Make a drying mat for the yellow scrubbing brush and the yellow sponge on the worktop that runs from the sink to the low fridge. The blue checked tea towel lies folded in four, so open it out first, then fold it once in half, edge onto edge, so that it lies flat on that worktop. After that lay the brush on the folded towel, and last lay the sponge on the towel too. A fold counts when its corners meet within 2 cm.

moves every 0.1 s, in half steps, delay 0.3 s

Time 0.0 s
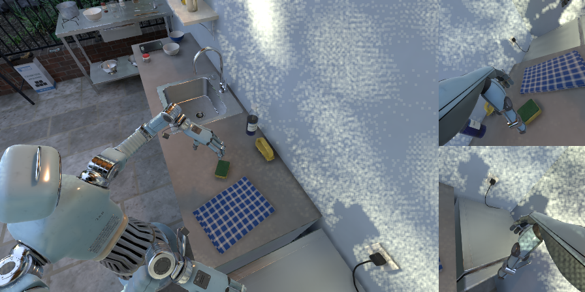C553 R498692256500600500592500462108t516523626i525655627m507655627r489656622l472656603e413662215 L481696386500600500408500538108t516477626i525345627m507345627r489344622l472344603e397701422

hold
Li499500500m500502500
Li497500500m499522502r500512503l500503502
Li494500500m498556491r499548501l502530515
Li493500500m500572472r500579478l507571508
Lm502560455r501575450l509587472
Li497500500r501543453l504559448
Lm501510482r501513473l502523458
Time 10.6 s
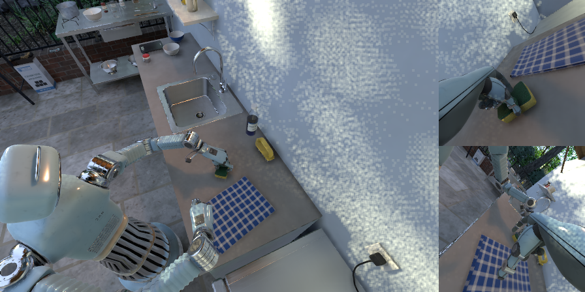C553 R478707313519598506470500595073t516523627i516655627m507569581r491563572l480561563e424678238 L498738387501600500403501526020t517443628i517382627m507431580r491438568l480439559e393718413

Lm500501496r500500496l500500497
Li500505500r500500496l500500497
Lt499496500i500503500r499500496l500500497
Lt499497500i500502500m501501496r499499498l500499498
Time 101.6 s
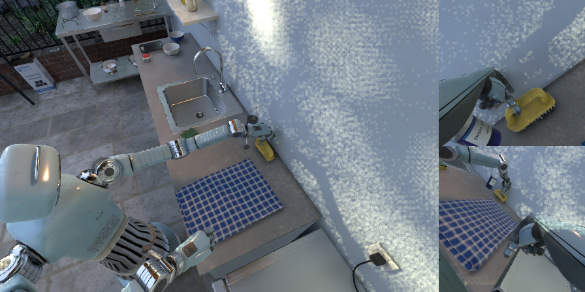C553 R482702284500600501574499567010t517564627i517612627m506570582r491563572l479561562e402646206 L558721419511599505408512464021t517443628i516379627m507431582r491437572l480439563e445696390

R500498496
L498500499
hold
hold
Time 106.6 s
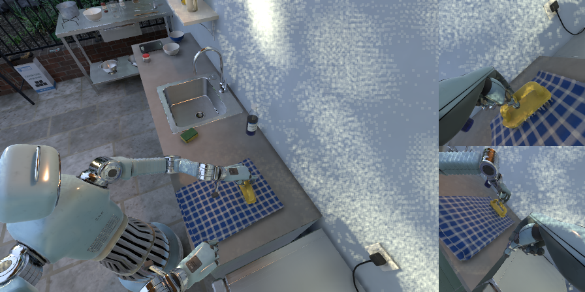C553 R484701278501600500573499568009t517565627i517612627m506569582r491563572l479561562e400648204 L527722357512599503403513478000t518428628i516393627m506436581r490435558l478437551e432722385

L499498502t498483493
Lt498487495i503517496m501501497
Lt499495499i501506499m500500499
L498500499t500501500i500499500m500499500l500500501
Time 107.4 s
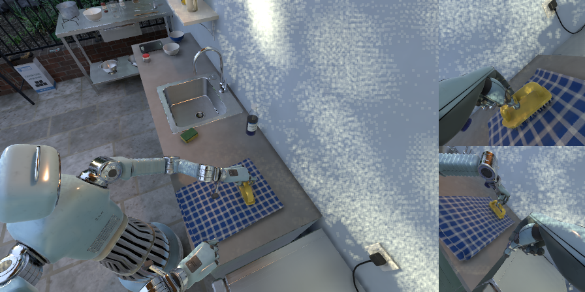C553 R484701278501600500573499568009t517565627i517612627m506569582r491563572l479561562e400648204 L527724356512599503403512479000t518430628i516391627m506437581r490435558l478437551e431722385

Lt498527499i500469500r500501509l501502507
Rt500501500 Lt499520498i500482500m500497500r500500507l501499504
Lt499511498r500500504l502502505
Rt499501500m501500500 Lm500498500r500500503l502501504
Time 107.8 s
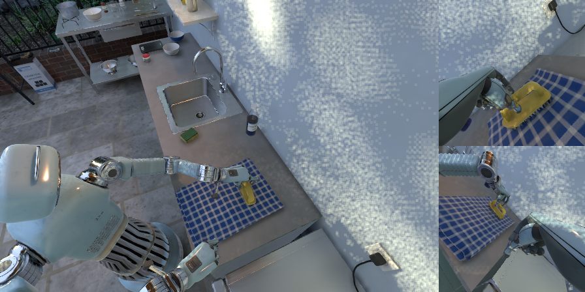C553 R484701278501600500573499568009t517565627i517612627m505569582r491563572l479561562e400648204 L527724356512599503403512479032t517449630i516368628m507434581r490437562l478438555e431722385

Lt500503499r500500503
Ll501500502
Rm501500500 Li500501500r500500502
L498496499
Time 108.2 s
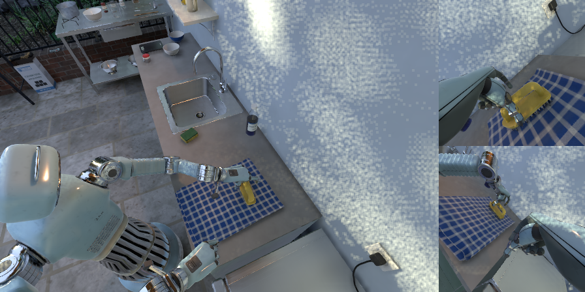C553 R484701278501600500573499568009t517566627i517612627m506569582r491563572l479561562e400648204 L527724356512599503403512479054t516464627i516356628m507431581r491437569l479440561e431722385

L497478501502502501500
L492458505503506499500
L481444521504510500500
L467440536504512500500
L456458551503514502500
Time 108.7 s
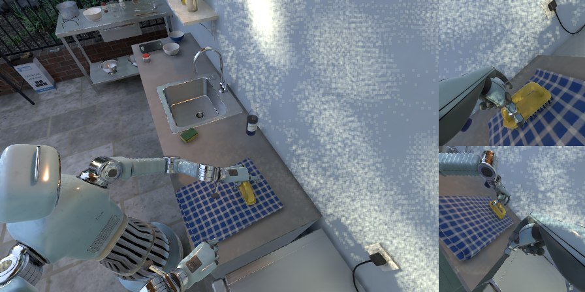C553 R484701278501600500573499568008t517566627i517612627m507569582r491563572l479561562e400648204 L526721356512599503403512480055t516466627i516357628m507431582r491437571l479440563e432720386

Rm499500500 L449480558503518502500
Rt500499500 L443494564503524502500
L441500568503526502500
L438506573503524502500
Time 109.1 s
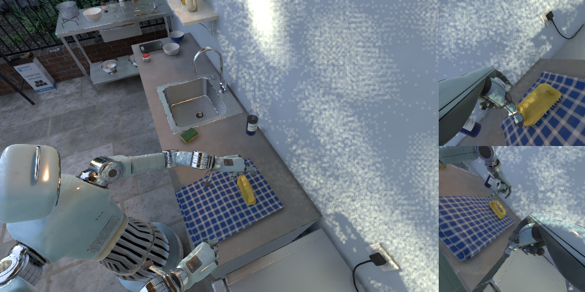C553 R484701278501600500573499568008t517566627i517612627m507569582r491563572l479561562e400648204 L520711363512599505401513488055t516466627i516357628m507431582r491437571l479440563e430717393

L435506575503522502500
L434506577503522502500
Rt499501500 L433506579503522502500
Rm501500500 L434508580502520504500
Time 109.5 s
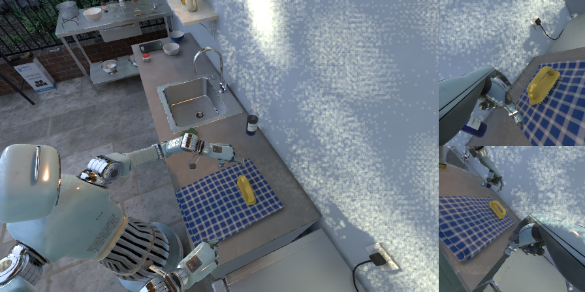C553 R484701278501600500573499568009t517565627i517612627m506569582r491563572l479561562e400648204 L507711378512599506401512507055t516466627i516357628m507431582r491437571l479440563e413718405

L434508580502520504500
L433508579503522502500
L433508579503522502500
L433508579502520504500e459492511
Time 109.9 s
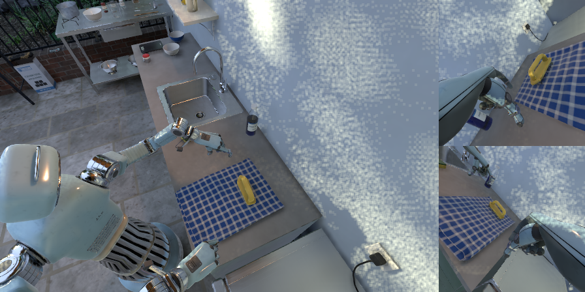C553 R484701278501600500573499568009t517566627i517612627m506569582r491563572l479561562e400648204 L493712395512599506403511524055t516466627i516357628m507431582r491437571l479440563e395718412

Re501492503 L435510578502520504500e468490511
L435510578504522505500e471482513
L436510576504524505500
L441510568504526505500
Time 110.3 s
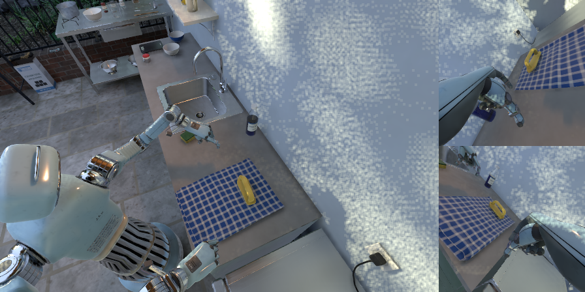C553 R484701278501600500573499568008t517566627i517612627m507569582r491563572l479561562e400648204 L478713412513599506409509539055t516466627i516357628m507431582r491437571l479440563e383717415

Rt500499500 L447512562504528505500
Rm499500500 L443520564503524506500
L440530569502518508500
L443542564501516510500e483462518
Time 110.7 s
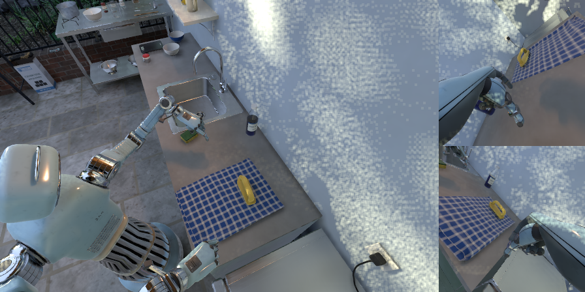C553 R484701278501600500573499568008t517566627i517612627m507569582r491563572l479561562e400647204 L465715428513599507417507556055t516466627i516357628m507431582r491437571l479440563e378712418

L451550552501516510500e487462518
L462544540502516508500e494464515
L475530527503512506500e496466514
Rt499501500m501500500 L486516512502506504500
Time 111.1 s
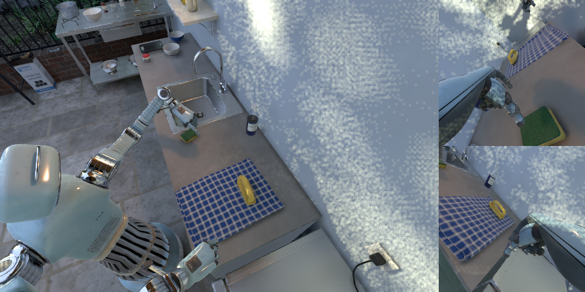C553 R484701278501600500573499568009t517565627i517612627m506569582r491563572l479561562e400647204 L453720442510599506427503568055t516466627i516357628m507431582r491437571l479440563e376705422

hold
L500500500
L500500500
hold
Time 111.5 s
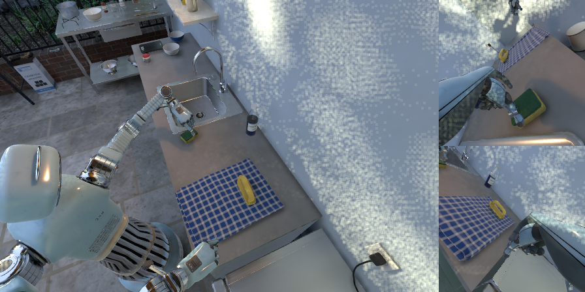C553 R484701278501600500573499568009t517565627i517612627m506569582r491563572l479561562e400647204 L446727449507600506434500575055t516466627i516357628m507431582r491437571l479440563e375699425

hold
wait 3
L500524500t500488501i501511500
L500548500
Rt500499499 L499554502t500488501i500511500
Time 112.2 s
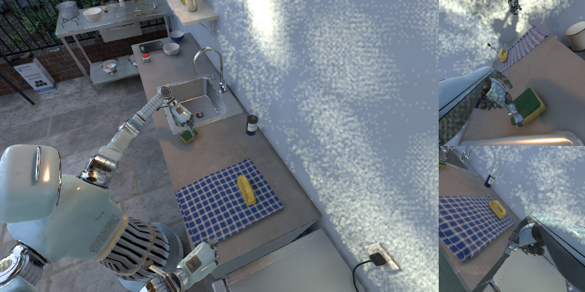C553 R484701278501600500573499568008t517566627i517612627m507569582r491563572l479561562e400647204 L446727449507600507434499575055t516466627i516357628m507431582r491437571l479440563e375699425

L499544502t500488500i500511500
L498526499t500488500i500511500
Lt500488500i500511500
Rt499498500 Lt500498500i500502500
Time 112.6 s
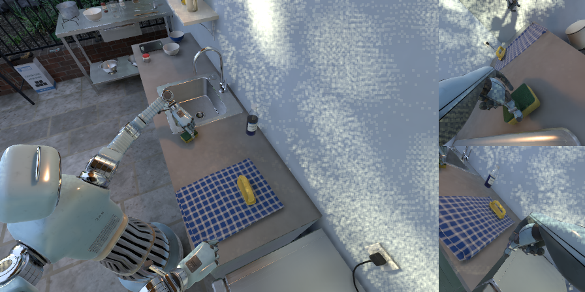C553 R484701278501600500573499568009t517566627i517612627m507569582r491563572l479561562e400647204 L446736449507600507434499575039t517455628i517368628m507431582r491437571l479440563e375702423

Lt499496500i500505500m500501496r500500497l501499497
Lt500494500i501508500r500500496l501500496
Lm500501496
Lt500494500m501501496r500500496l501500496
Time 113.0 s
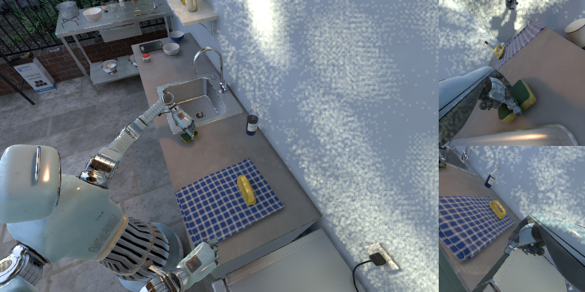C553 R484701278501600500573499568007t518567626i517612627m507569582r491563572l479561562e400647204 L446739449507600507434499575025t517446628i516377628m507430582r491437571l479440563e375703423

Lt500494499i501506499r499500496
Li500506499m501501496r499500496l501500497
Lt499494500i500506500r499500496l500500497
Lt499493500i500507500m500501496r500500496l500500497
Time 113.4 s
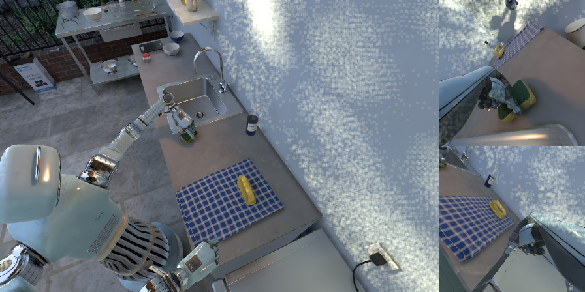C553 R484701278501600500573499568008t517566627i517612627m507569582r491563572l479561562e400647204 L446739449507600507434499575021t517443628i517381628m507430579r491437566l480439558e375703423

Lt499494500m500501496l500500497
Li500505500r500499497l501499497
Lt499496499i500504499
Lt499497500i500502500m501501496r499498499
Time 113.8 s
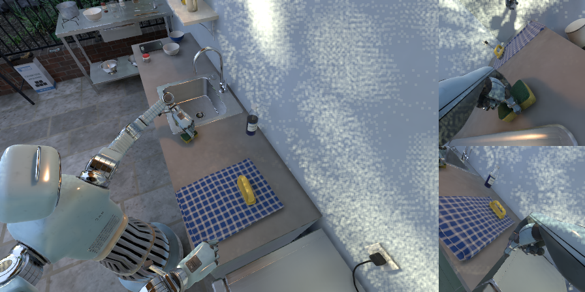C553 R484701278501600500573499568008t517566627i517612627m507569582r491563572l479561562e400647204 L446739449507600507434499575017t517440628i516383627m507430579r491438561l479439554e375703423

Rt500499500 Lt499498500r499499502l501500501
Lr499499504l501501503
Rm499500500 Lr500500505l501501504
L501498498t500495499i501505499r500500503
L501482494i501506499m500501496r500499499l501500499
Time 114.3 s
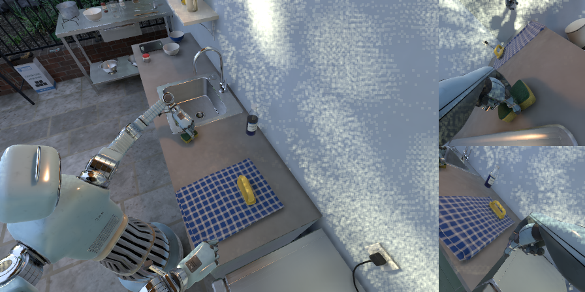C553 R484701278501600500573499568009t518566627i517612627m507569582r491563572l479561562e400647204 L446739449507600507434499575018t517441628i516382628m507430578r490437560l479438553e375703423

L504462486t499494499r500499497l500499497
Rt499500500 L507446472t499496500
Rm501500500 L515440455i500504500m501501496
L523456430500502500500t499498500i500503500r499500501l501500501
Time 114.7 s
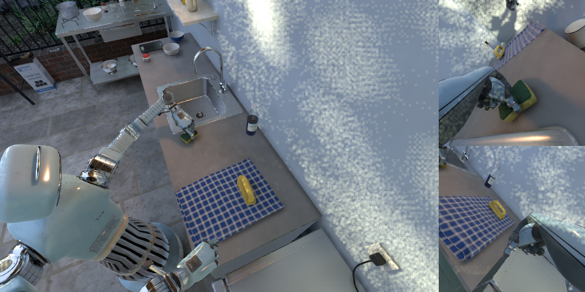C553 R484701279501600500573499568009t518566627i517612627m506569582r491563572l479561562e400647204 L447736448507600507434499575016t518439627i516383627m507430577r491437563l479439555e375703423

Rt499500500 L530476411500504500500t499498500m501502497r499500503l501501502
L533492401498506499500t499499500i500502500m501502499r500500504l501501503
L535498398m500501500r500500504l501501503e498524487
L535502398497504501500m500501501r500500504l501500503
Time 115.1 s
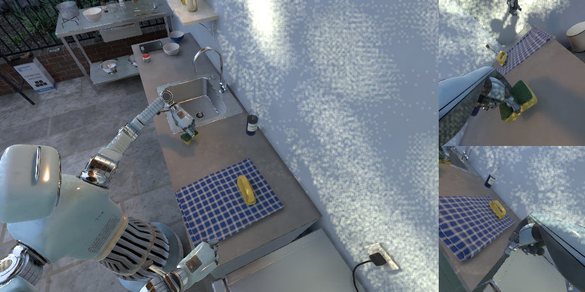C553 R484701278501600500573500568009t517566627i517612627m506569582r491563572l479561562e400647204 L451726436506600508434498575016t517439627i516383627m507430576r490436561l479438554e372703423

L533502397498504499500l501500503
L535502398497504498500m501501501r500500502
L535500398498504499500t499497500i501504500m501501500l501500500
L535500398498504499500m501501499r500500499l501500499
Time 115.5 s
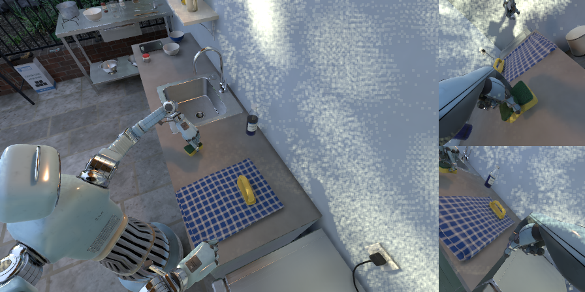C553 R484701278501600500573499568009t517566627i517612627m506569582r491563572l479561562e400647204 L459726411506600508437498578017t518441628i516382627m506431577r491437567l479439559e372709419

L535500398498504499500i501505500m501501498r500500498l501500498
L535500398498506499500t498496500m501500497r500500497l501500498
L535500398t498496499m501500496r499500497l501500497
L535502398498504499500
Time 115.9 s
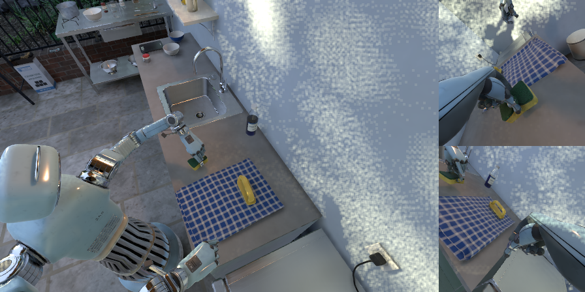C553 R484701278501600500573499568009t517566627i517612627m506569582r491563572l479561562e400647204 L466726392506600507439498579017t518440628i516382627m507432577r491437567l479439559e376712418

L535502398498504499500
L535510402499504497500t498498500i500503500
L532522410499504497500m500501498r500500501l501500501
L525538431t498499500m500501499r500500502
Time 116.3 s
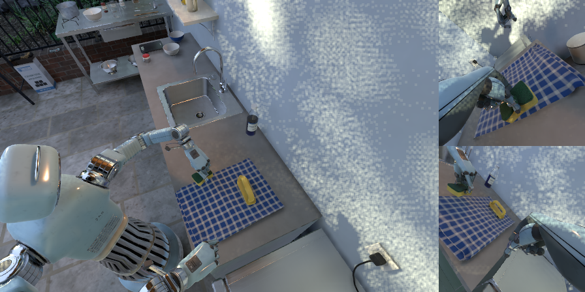C553 R484701278501600500573499568009t517566627i517612627m506569582r491563572l479561562e400647204 L473726369506600507441498581016t518439627i516383628m507431575r490437564l479439556e387713417

L515548455i500503500m500501500r500500503l501500502
L507546476m501501501r500500503l501500502
L504534486i500502500m501501502l501500502
L501518494498500499500t499498500m501500502r500500502l501500502
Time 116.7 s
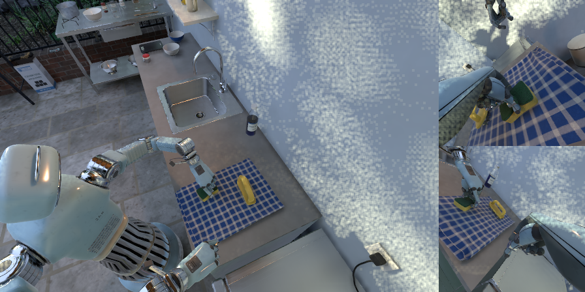C553 R484701278501600500573499568009t517566627i517612627m506569582r491563572l479561562e400647204 L479733351506600507443498582017t517440627i516382628m506431576r491437565l479439557e398716413

Lr500500502
Lt499497500i501504500
Lt499496499i501505499m501500499r500500499l501500499
Rt500499500 Lr500500498l501500498
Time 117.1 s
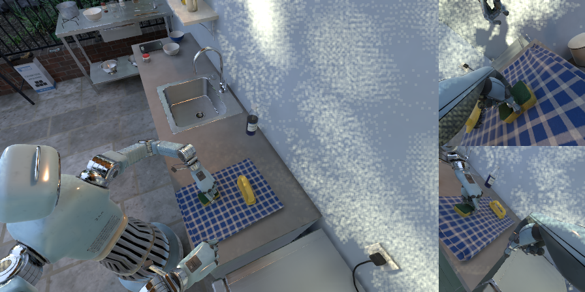C553 R484701279501600500573499568009t517566627i517612627m506569582r491563572l479561562e400647204 L480738350507600506443499582018t518441627i516381628m507431577r491437569l479439560e397718412

Lt498503500i500498500m501500500r500500499l501500499
Lt498517500i500485501m500500502r500500502l501500502
Lt498521500i500477500m500499503l500500502
Lt498520499i500479499m500499503r499500503l500500502
Lt498519498i500488499m500499503r499500503l501500502
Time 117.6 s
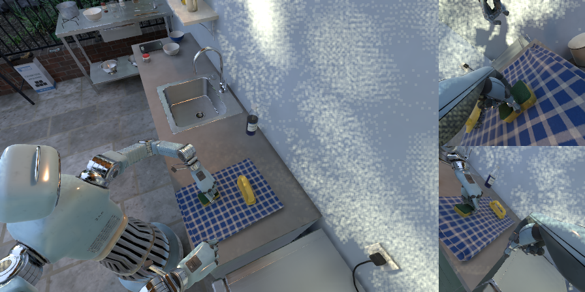C553 R484701279501600500573499568009t517565627i517612627m506569582r491563572l479561562e400647204 L480738350507600506443499582019t518441627i516379628m507431577r491437567l479439559e397719412

Lt499510499
Lt500503500i501500500
Li500501500
hold
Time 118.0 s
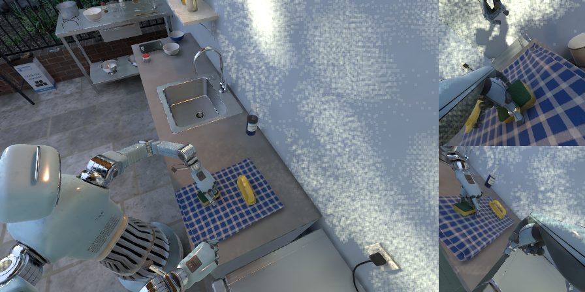C553 R484701278501600500573499568009t517565627i517612627m506569582r491563572l479561562e400647204 L480738350507600506443499582057t516467626i516356627m507431581r490437571l479440562e397719411

Lt500499500
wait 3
L500496500
L500476500
L499452502
L496426507e525472513
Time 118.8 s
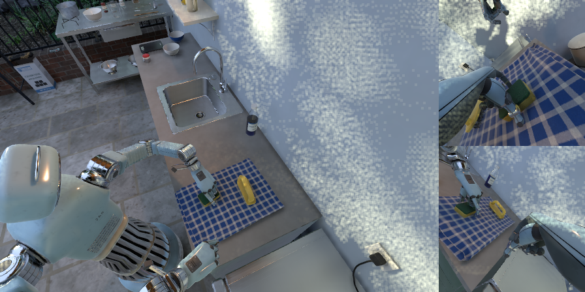C553 R484701278501600500573499568009t517565627i517612627m506569582r491563572l479561562e400647204 L480738350507600506443499582055t516466627i516357627m507431581r490437572l479440563e397719412

L493410517e525466517
L484414542500498500500
L476428567500494500500
L468448586497490501500
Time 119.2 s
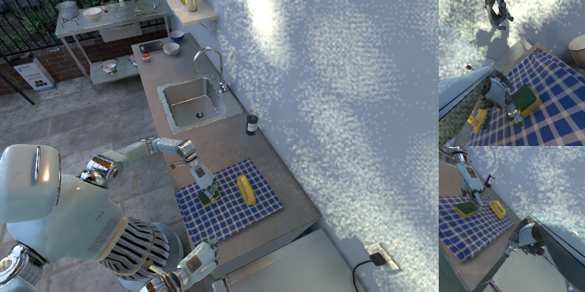C553 R484701278501600500573499568009t517565627i517612627m506569582r491563572l479561562e400647204 L479726351507600506443499582055t516466627i516357627m507431581r490437572l479440563e401713414

L465462595496488500500
L464472600497486501500
L465474602499486502500
L465474602499488502500
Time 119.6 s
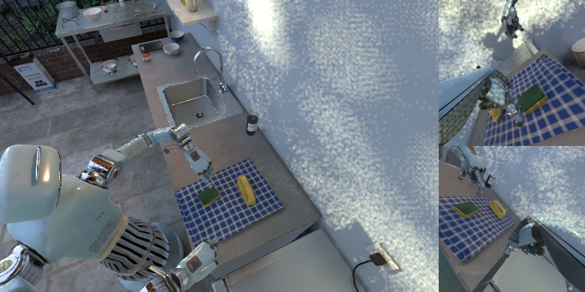C553 R484701278501600500573499568009t517565627i517612627m506569582r491563572l479561562e400647204 L475713363508600505440501580055t516466627i516357627m507431581r490437572l479440563e396709418

L463472601497488501500
L463472601497488501500
L464474600499488502500
L465476598499488502500
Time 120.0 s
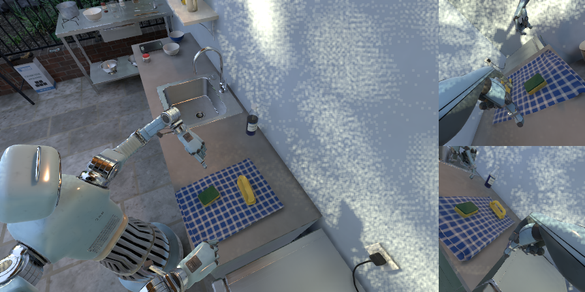C553 R484701278501600500573499568009t517565627i517612627m506569582r491563572l479561562e400648204 L467706388508600503431503573055t516466627i516357627m507431581r490437572l479440563e383709420

L468476590499490502500
L473480573500492500500
L481486552500494500500e483478509
L490494529e486480508
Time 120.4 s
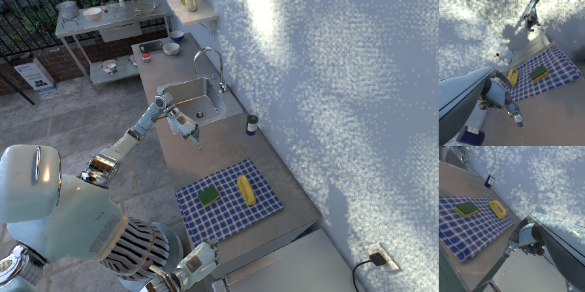C553 R484701278501600500573499568009t517565627i517612627m506569582r491563572l479561562e400648204 L460700406508600501426505567055t516466627i516357627m507431581r490437572l479440563e379706421

L497498510502498501500e494492503
hold
hold
hold
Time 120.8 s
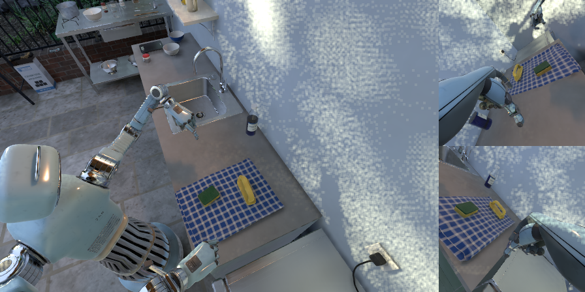C553 R484701278501600500573499568009t517565627i517612627m506569582r491563572l479561562e400647204 L456697418508600500423506564055t516466627i516357627m507431581r490437572l479440563e376702423

hold
hold
hold
hold
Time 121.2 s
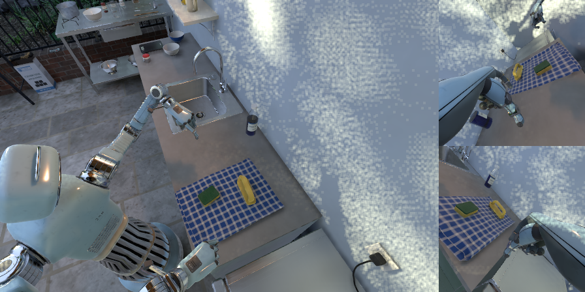C553 R484701278501600500573499568009t517565627i517612627m506569582r491563572l479561562e400647204 L456697418508600501423505563055t516466627i516357627m507431581r490437572l479440563e376702423

hold
hold
hold
hold
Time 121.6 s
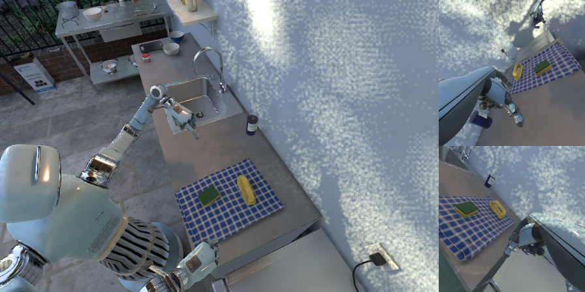C553 R484701278501600500573499568009t517565627i517612627m506569582r491563572l479561562e400647204 L456697418508600501423505563055t516466627i516357627m507431581r490437572l479440563e376702423

hold
hold
hold
hold
